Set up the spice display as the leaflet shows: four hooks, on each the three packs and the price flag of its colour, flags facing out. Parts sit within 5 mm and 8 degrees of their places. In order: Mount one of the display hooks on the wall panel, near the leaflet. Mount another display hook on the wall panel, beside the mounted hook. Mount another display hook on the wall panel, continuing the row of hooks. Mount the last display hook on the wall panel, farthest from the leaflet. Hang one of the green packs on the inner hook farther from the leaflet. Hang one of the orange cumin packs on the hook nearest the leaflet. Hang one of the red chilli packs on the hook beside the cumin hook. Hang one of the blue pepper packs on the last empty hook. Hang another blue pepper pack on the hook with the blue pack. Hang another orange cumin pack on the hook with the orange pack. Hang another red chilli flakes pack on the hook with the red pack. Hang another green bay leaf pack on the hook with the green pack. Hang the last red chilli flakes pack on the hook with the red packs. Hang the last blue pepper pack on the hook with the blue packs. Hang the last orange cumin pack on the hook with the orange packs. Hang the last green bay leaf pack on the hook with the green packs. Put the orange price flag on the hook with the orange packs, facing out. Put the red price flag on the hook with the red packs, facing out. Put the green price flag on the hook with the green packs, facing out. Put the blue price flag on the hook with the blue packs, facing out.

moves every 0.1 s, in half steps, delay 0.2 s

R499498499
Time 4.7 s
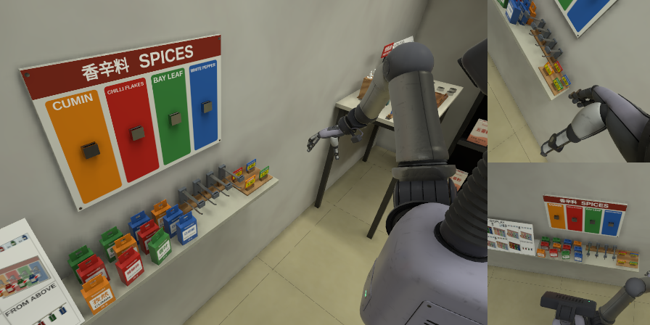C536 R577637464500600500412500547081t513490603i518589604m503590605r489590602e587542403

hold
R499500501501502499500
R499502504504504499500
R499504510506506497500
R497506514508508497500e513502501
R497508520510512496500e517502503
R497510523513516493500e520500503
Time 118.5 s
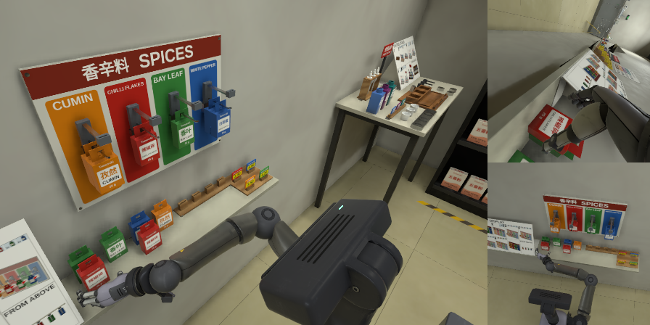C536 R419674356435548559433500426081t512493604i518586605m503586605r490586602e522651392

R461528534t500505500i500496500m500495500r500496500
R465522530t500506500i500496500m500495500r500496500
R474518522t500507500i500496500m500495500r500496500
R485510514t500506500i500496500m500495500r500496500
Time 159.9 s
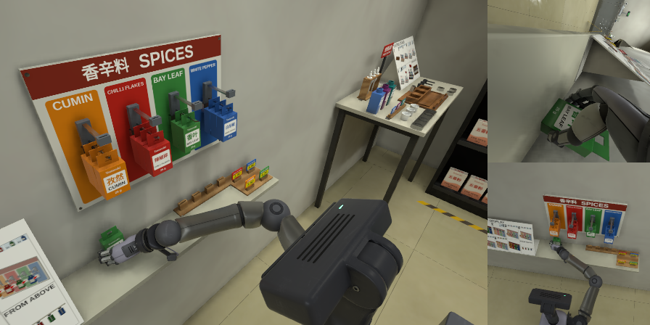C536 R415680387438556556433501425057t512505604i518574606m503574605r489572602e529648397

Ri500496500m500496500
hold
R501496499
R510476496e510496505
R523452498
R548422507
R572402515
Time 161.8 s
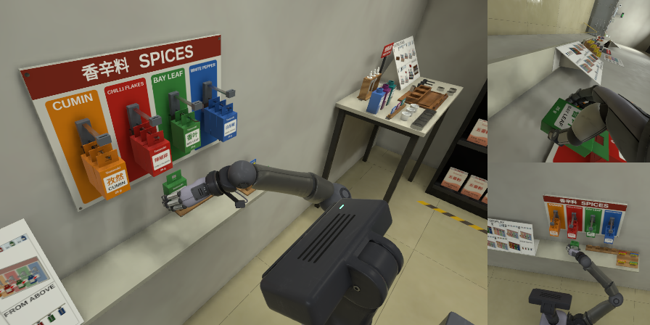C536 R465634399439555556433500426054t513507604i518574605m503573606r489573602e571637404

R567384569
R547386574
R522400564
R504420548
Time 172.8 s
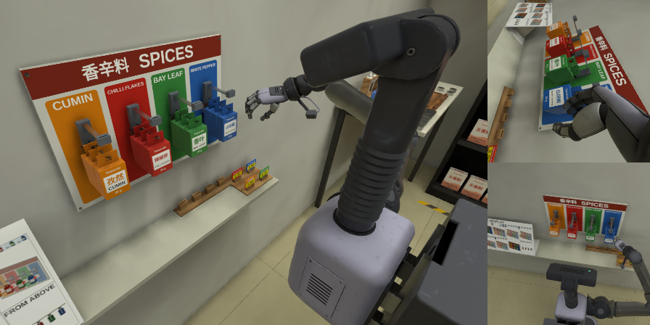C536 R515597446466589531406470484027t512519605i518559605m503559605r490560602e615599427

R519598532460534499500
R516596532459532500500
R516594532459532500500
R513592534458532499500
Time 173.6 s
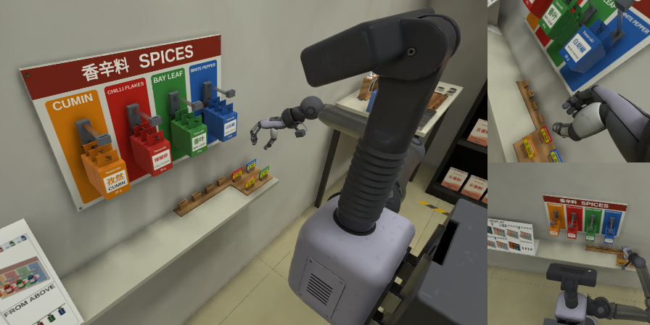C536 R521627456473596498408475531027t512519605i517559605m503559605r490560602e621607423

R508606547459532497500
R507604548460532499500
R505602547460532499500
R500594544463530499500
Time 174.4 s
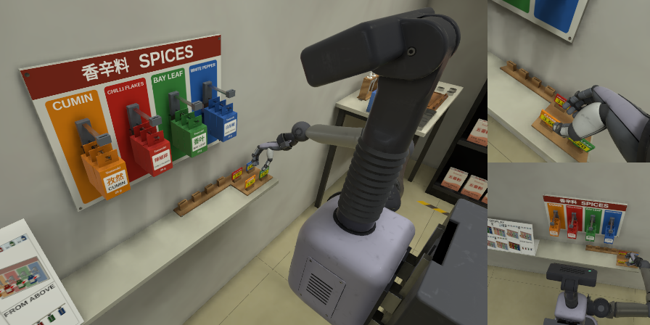C536 R522659469469589467424498565027t512519605i517559605m503559605r490560602e615607427

hold
R493508501
hold
hold
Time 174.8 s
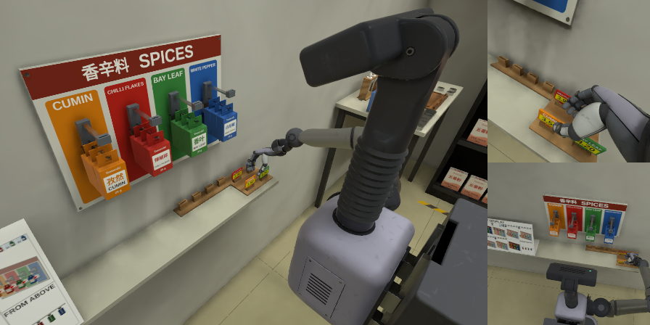C536 R519665471468588465427500568027t512519605i517559605m503559605r490560602e609605431

hold
R495512494t500506500i500496500m500495500r500494500
R490524490
R486534485t500506500i500495500m500495500r500494500e488508508
R485536484t500505500i500495500m500495500r500494500e487510507
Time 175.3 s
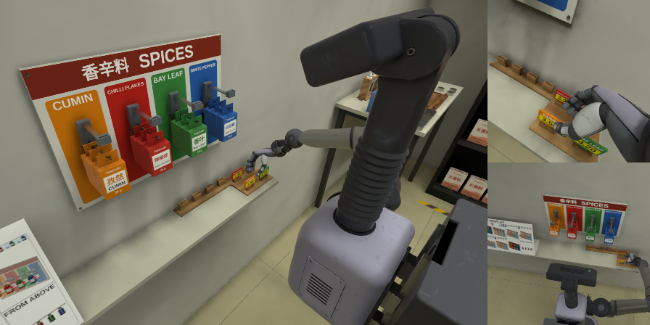C536 R518666471468588466427500568022t513522605i517557605m503556605r490557603e609605431

R486530485t500505500i500495500m500495500r500494500
R489524488t500505500i500495500m500495500r500494500
R495514491t500505500i500495500m500495500r500494499
Rt500505500i500495500m500495500r500494499
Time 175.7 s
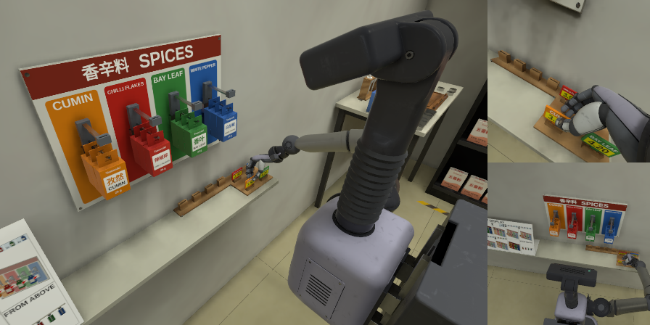C536 R516672469468588466427500568010t513528605i517551605m503550605r490550603e607607432

Rt500505500i500495500m500494500r500495500
Rt500501500i500495500r500500501
Rt500504498i500499499m500499499r500499499
Rt501508497i500498498m500499498r500497499
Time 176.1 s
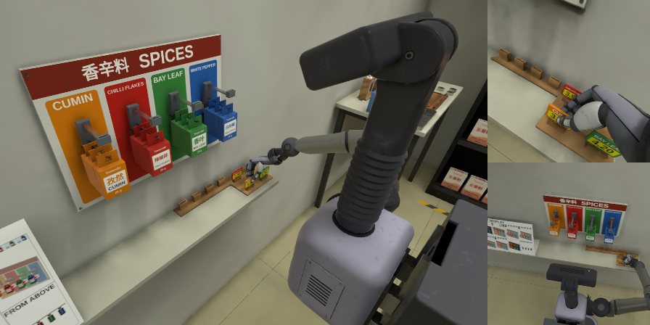C536 R516673468468588466427500568001t513532605i518546606m503545606r489544603e606607433

Ri500499499r500498499
Rt501507498
R500496497t500506498r501498499
R500478497
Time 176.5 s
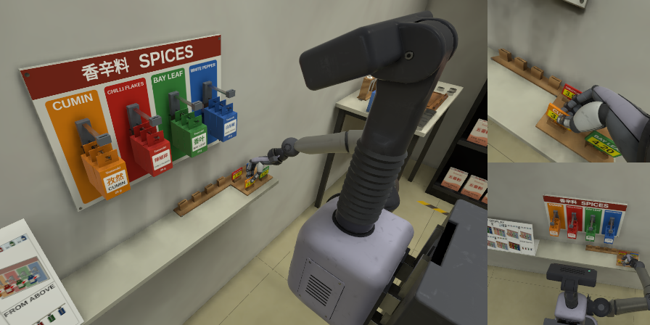C536 R516673468468588466427500568001t513533605i518546605m503546605r489545603e606607433

R500454494
R498422480
R498400463
R499384446500498500500
R498374436
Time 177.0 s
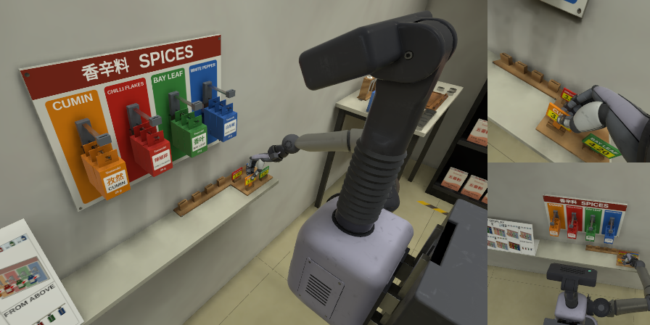C536 R516668468468588466427500568001t513533604i518547606m503546605r490544602e608606431

R498370431i500496498
R494370426500498500500
R490372422503498500500
R484374419
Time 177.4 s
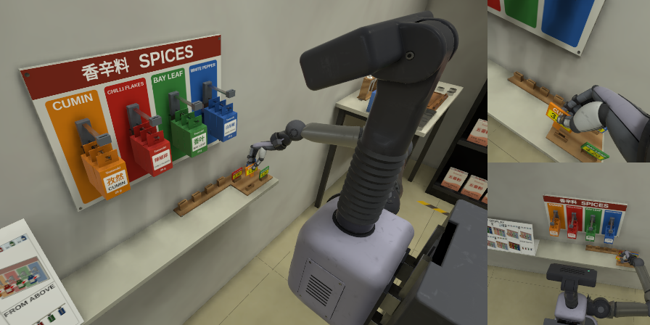C536 R515649459468588465426500567000t513533604i518547606m503545605r490544602e615606427

R479380413501496501500
R472384408
R465390404
R458394402500498500500
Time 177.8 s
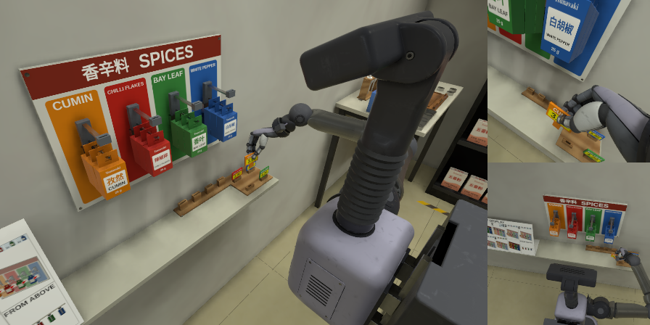C536 R513630447468589466426499567000t513533604i518547605m503545605r490544602e616605426

R454398398500498500500e454444524
R451400398501496501500
R449404395
R446404398
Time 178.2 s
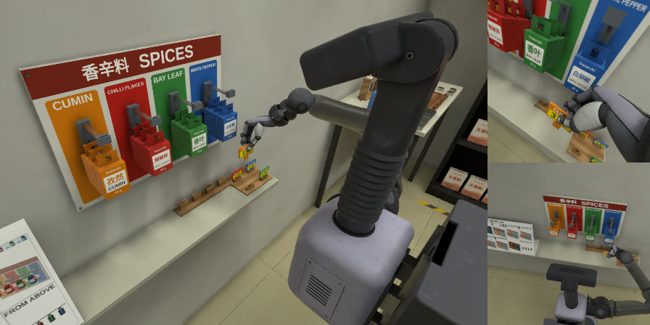C536 R508612432468589466425498566000t513533604i518547605m503545605r490544602e611598429

R440406397
R433406401501498501500
R424410404
R416414406500496503500e399410485
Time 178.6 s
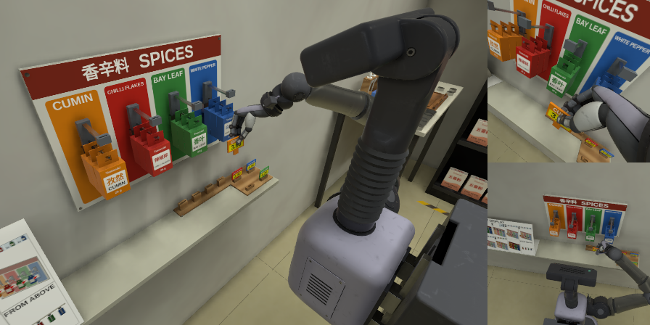C536 R499597416468589466424498565000t513533604i518547605m503545605r490544602e600586432

R407420412e390416476
R400424416e386422469
R392430423e384428458
R385434427501498501500e382436449
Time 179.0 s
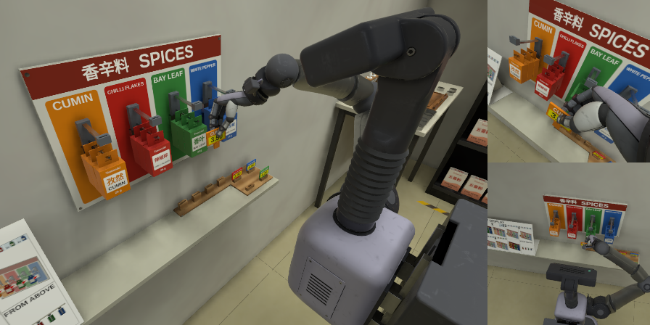C536 R487584402468588466423497564000t513533604i518547605m503545605r490544602e585571430

R379440432e379446441
R375442436501498501500e378456433
R372446439e377466426
R373448440
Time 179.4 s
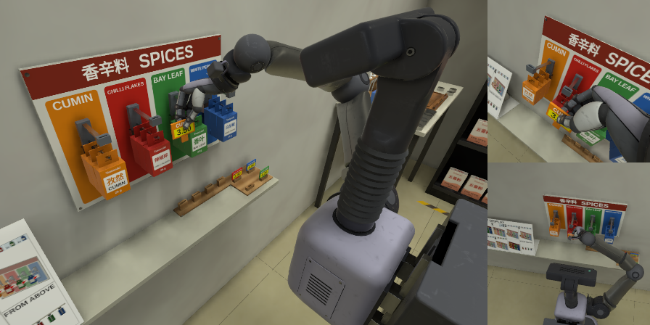C536 R470573391469589466422497563000t513533604i518547605m503545605r490544602e566560423

R376452443500498503500
R383458451
R399476468
R420492484
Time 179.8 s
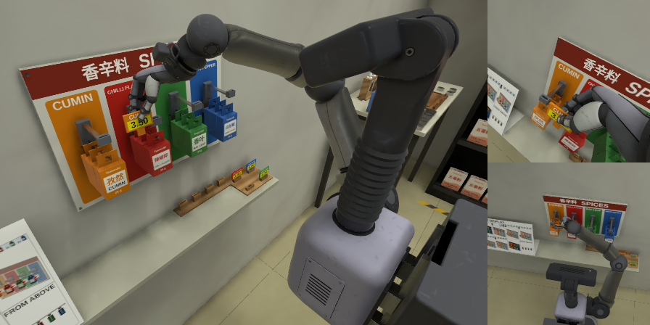C536 R450565382469589465422497562000t513533604i518547605m503545605r490544602e547555410

R449500495
hold
hold
hold
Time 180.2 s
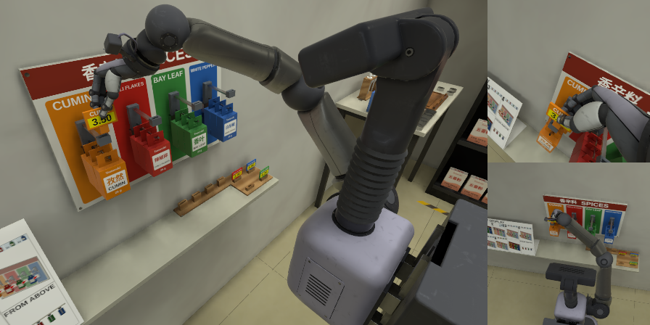C536 R436562378469588465421496562000t513533604i518547605m503545605r490544602e534556400

hold
hold
R501502499506498503500
R504504499508494506500
R504506499508494506500
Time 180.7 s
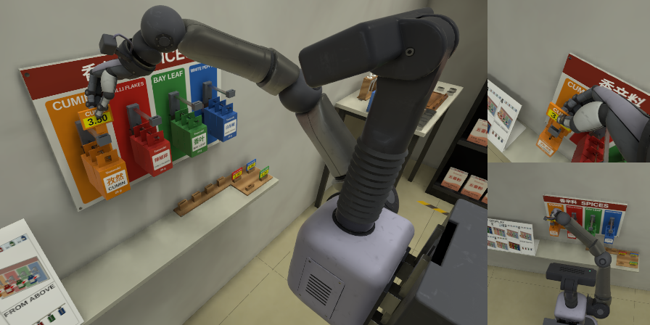C536 R435562378468588465421496562000t513533604i518547605m503545605r490544602e533557399

R503508500
R501514499e502508514
R500518497
R499524499499500499500
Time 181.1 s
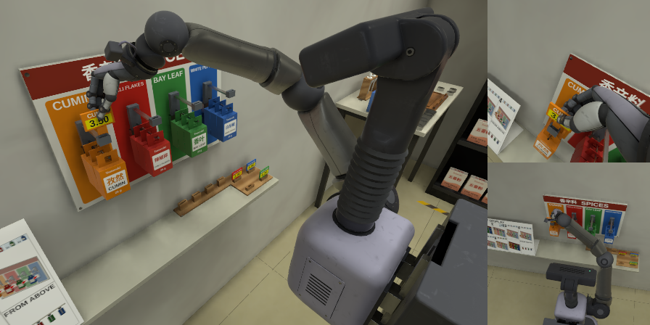C536 R435563378467589468420491559000t513533604i518547605m503545605r490544602e535556401

R497524500497500497500
R499518501
R500512500
hold
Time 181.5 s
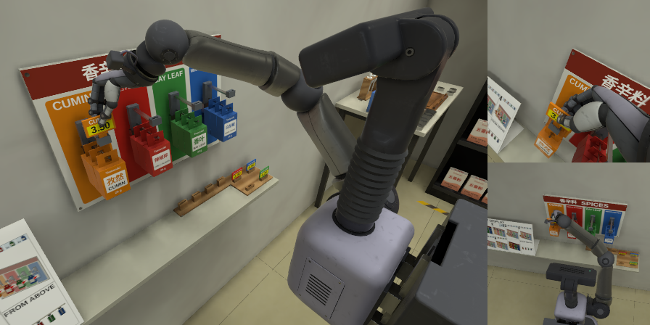C536 R435567378467589467420492559000t513533604i518547605m503545605r490544602e535558403

hold
R500500497
Rt500505499i499496499
Rt500504499i499497499
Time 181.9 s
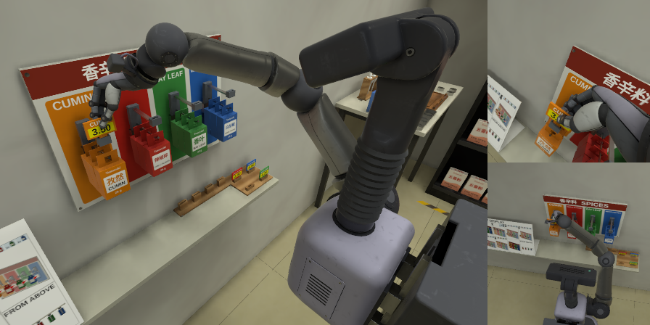C536 R435568378468589467420493559000t513533604i518547605m503545605r490544602e535558403

Rt500501500i500499500m500499500
R500498500t500499500i501501500m500501500r500501500
R500496500t500498500i501502500m500502500r500503500
R503492500t500497500i500504500m500504500r500504500
R510476507t500496500i500505500m500505500r500505500
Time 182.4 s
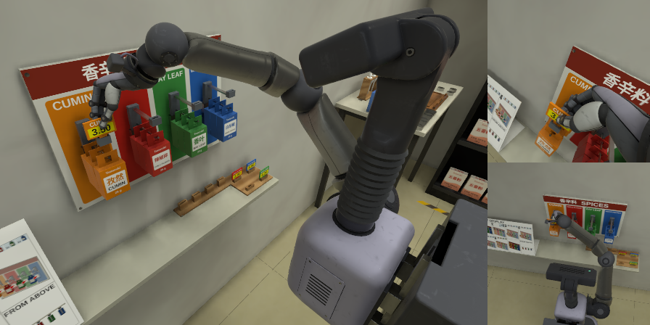C536 R435568378468589467420493559003t513532605i518548605m503546605r490544602e535558403

R521460516t500489500i500511500m500512500r500512500
R542462527i500508500
R561476536r500509500
R589500548500502500500e580498568
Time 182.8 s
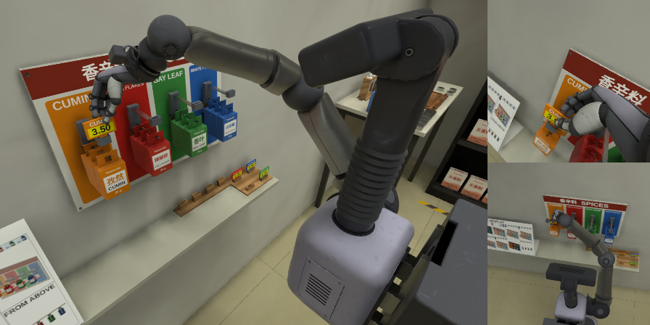C536 R436564380468589467420493559018t513525605i518556605m503555605r490553602e535558403

R610518559e602508583
R625530564499502499500e617520588
R632536566e626528582
R632540566499502499500e628538575
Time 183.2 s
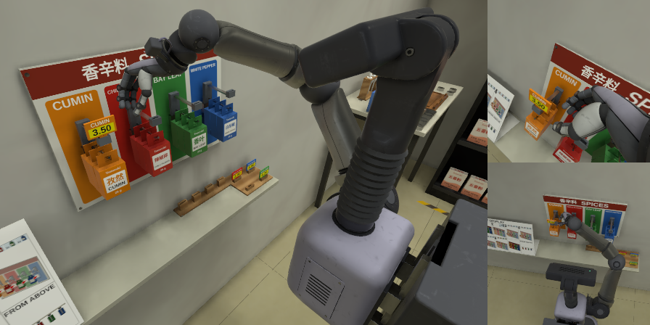C536 R450564388467589467420493560026t513520605i518559605m503559605r490559602e546557412

R631544567e626546565
R626552568500502497500e625556555
R621560571499502496500e623566547
R613570572e618576538
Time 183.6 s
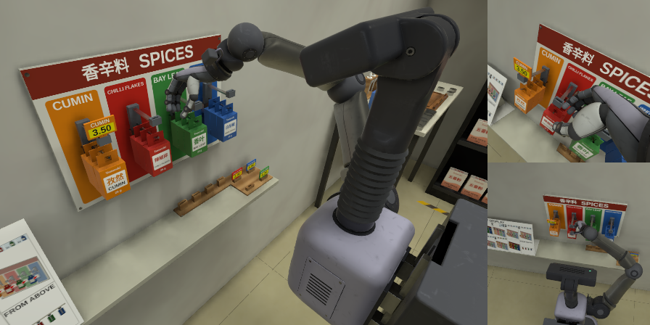C536 R470571399467588467421493561027t513520605i518559605m503559605r490559602e566562424

R606578573497502497500
R596588574
R588596577500504497500
R577604576500504497500
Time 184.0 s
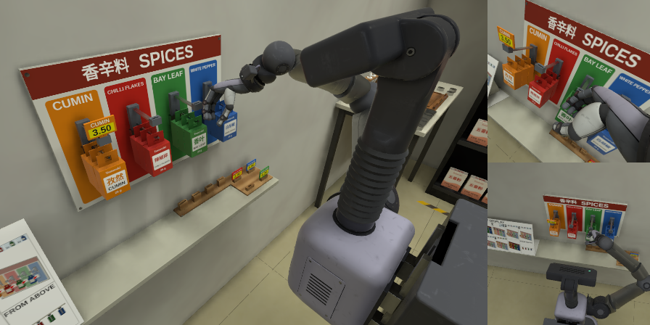C536 R489582411467588466422495562027t513520605i518559605m503559605r490559602e585573431

R568612576499504496500
R560616576
R554620575497504497500
R548620578
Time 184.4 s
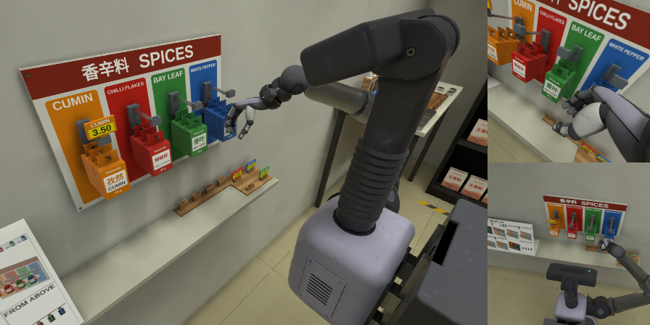C536 R501598423468588467423496564027t513520605i518559605m503559605r490559602e601587432

R544622579499504499500
R538620585500504497500
R532618593500504497500
R523614598
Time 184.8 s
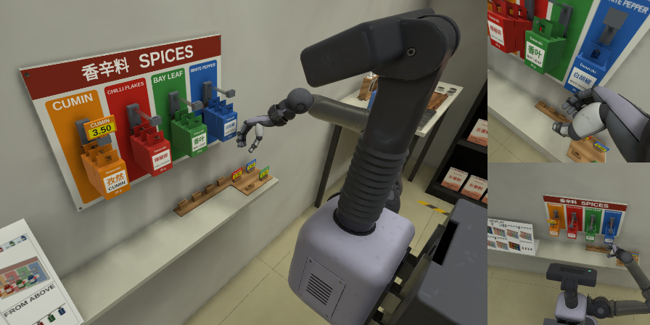C536 R508617436468588466424497565027t513520605i518559605m503559605r490559602e612599429

R516610605499504499500
R509606609
R502604613499504499500
R499600616
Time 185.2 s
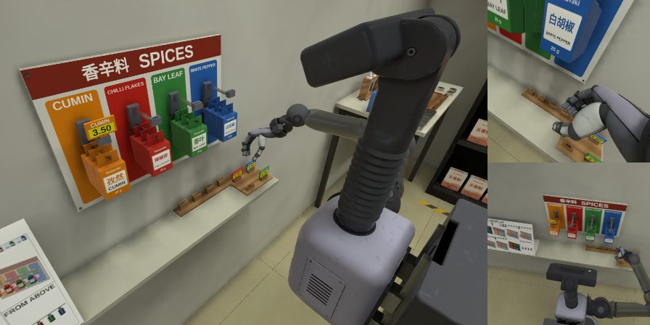C536 R512635451468588466425499566027t513520605i518559605m503559605r490559602e615604427

R493598616500504497500
R488596613e429504539
R481594605
R472584578
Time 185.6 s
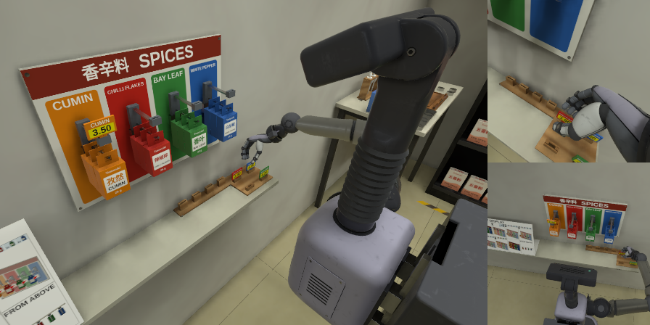C536 R512651469468588465426500567027t513520605i518559605m503559605r490559602e608603431

R466568551
R471544524
hold
hold
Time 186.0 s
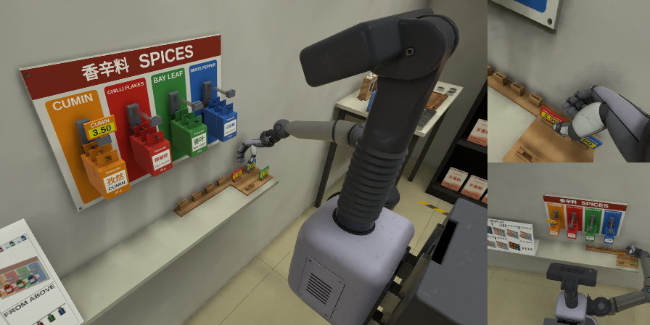C536 R508664482469588465426501567027t513520605i518559605m503559605r490559602e596605437

hold
hold
R495510491500502500500t500506500i499496500m500496500r500496500
R489522488t500507500i499495500m500495500r500495500
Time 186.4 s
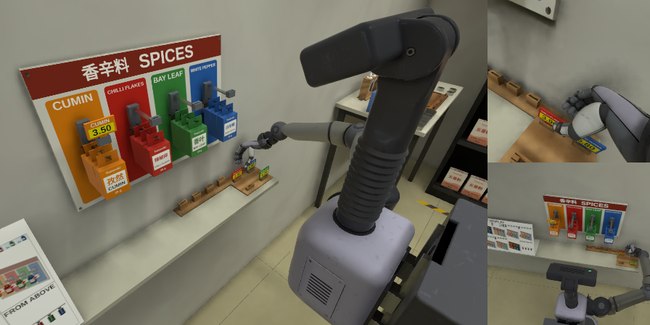C536 R506666483468588466426500568027t513520605i518559605m503559605r490559602e593606438

R484532485i500495500m500495500r500495500
R481534488501502499500t500506500i500495500m500495500r500495500
R485530490t500505500i500495500m500495500r500495500
R488524490t499505500i500495500m500495500r500495500
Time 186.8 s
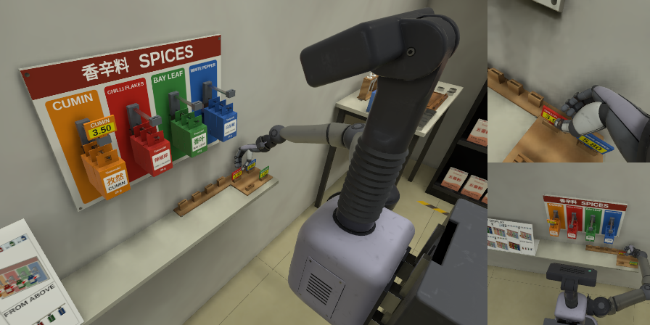C536 R505669481468588466427500568015t513526605i518554605m503554605r490554602e592607438

R493514493500500500500t499506500i500494500m500495500r500495500
Rt500506500i500494500m500495500r500495500
Rt500505500i500494500m500495500r500495500
Rt500501499i500499499m501494499r500495500
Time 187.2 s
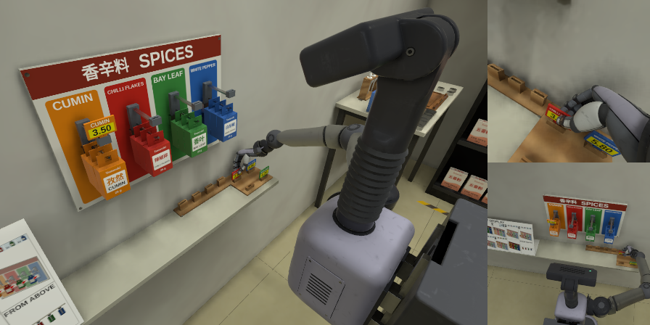C536 R503673480469589466427500569003t512532605i518547606m503548605r490548602e590608438

Rt501507497i500496498m501499499r500494500
Rt501510497i500495498r500499499
Rt501510497i500498498r500498499
hold
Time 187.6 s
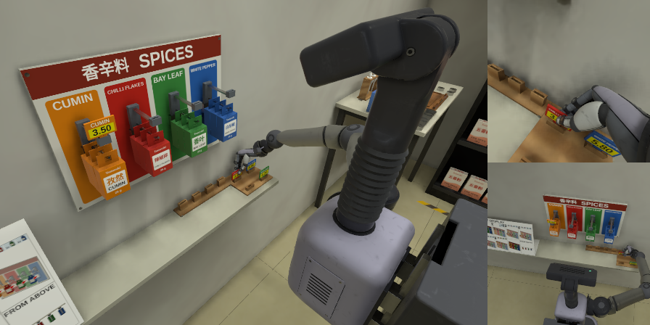C536 R503673480468589466427500569001t513531605i518544606m504545605r489544603e590608439

R500496497r500499499
R500476497
R502450493
R509416481
